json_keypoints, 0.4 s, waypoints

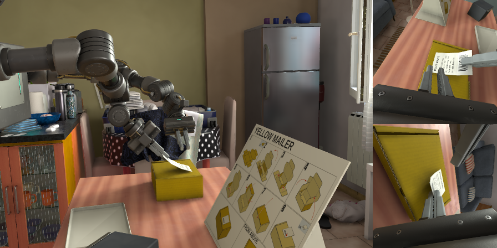R 624 -31 124, 69 5 -72, 72 5 69, 0. L 698 34 143, 13 -74 -66, -99 -15 -2, 12. Base. Camera 600 -1280 420, 8 99 -15, 100 -9 -4
{"right": {"points": [540.5, -36.7, 210.7, 616.4, -31.2, 117.4, 630.9, -30.2, 131.4]}, "left": {"points": [682.6, 123.0, 221.3, 681.7, 31.3, 142.2, 713.6, 36.0, 143.0]}, "base": [0.0, 0.0, 0.000]}

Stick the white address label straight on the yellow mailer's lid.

{"right": {"points": [526.2, -38.0, 183.5, 610.2, -31.9, 97.5, 623.3, -31.0, 112.7]}, "left": {"points": [681.9, 73.9, 183.9, 674.2, -18.9, 106.5, 706.4, -16.6, 107.3]}}
